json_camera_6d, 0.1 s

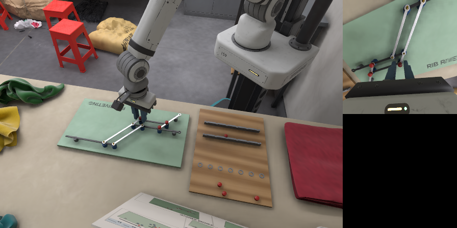R -109 11 768, -2 63 78, -90 -35 26, 20. Base. Camera 650, 2 -63 -77
{"arm": {"position": [-0.109, 0.011, 0.768], "rotation": [-0.432, 0.694, -0.576, -0.902, -0.348, 0.257], "gripper": 0.020}, "base": [0.000, 0.000, 0.000]}

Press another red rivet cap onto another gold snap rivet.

{"arm": {"position": [-0.109, 0.008, 0.765], "rotation": [-0.432, 0.694, -0.576, -0.902, -0.348, 0.257], "gripper": 0.020}, "base": [0.000, 0.000, 0.000]}
